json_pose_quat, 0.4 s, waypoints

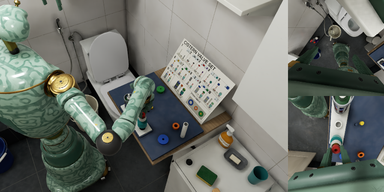R 222 -513 167, -3 2 -100, 98 -17 -3, 26. L 478 246 392, 0 0 -100, 0 -100 0, 110. Base. Camera -319 -826 1115, 53 30 -79, 50 -87 1
{"right": {"position": [0.222, -0.513, 0.167], "rotation": [0.016, -0.765, -0.644, 0.006], "gripper": 0.026}, "left": {"position": [0.478, 0.246, 0.392], "rotation": [0.001, 1.000, 0.000, 0.001], "gripper": 0.110}, "base": [0.000, 0.000, 0.000]}

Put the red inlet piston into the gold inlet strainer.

{"right": {"position": [0.222, -0.514, 0.162], "rotation": [0.050, -0.764, -0.643, 0.019], "gripper": 0.020}}
